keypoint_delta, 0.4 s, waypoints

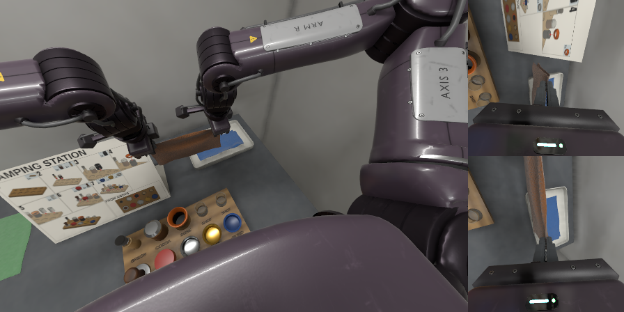R -66 380 390, -15 91 40, -34 -42 84, 2. L -260 381 314, -15 91 39, -34 -42 84, 2. Base. Camera 658, 0 81 58, 100 0 0

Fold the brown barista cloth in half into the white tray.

R499499499499499503502503496 L499500499502501496499497503 B516451498
